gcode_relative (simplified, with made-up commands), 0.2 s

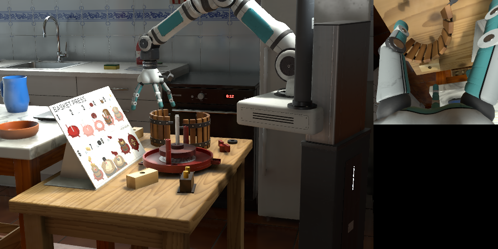R 682 64 169, 0 0 -100, 73 69 0, 158, tips 0 -89 148, 113 -37 129, 52 73 147, -52 72 147, -106 -34 135. Base. Camera -782 1650 578, 61 -76 -23, -78 -62 -2

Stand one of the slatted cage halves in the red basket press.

M100 (thumb) 0.0 1.3 -0.3
M100 (little) -3.3 -1.1 -2.7
